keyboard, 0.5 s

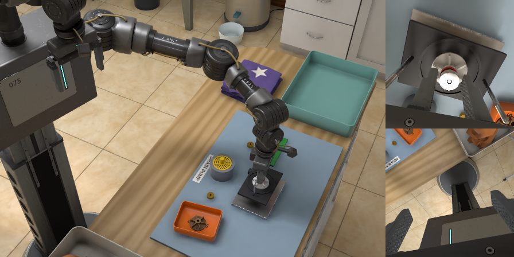R -284 808 967, 0 100 0, -73 0 -69, 110. L 223 1324 1062, 0 100 0, -38 0 -92, 33. Base. Camera 2281, 0 72 70, 100 1 0

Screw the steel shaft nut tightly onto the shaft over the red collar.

L> d1 f1 e37 x15
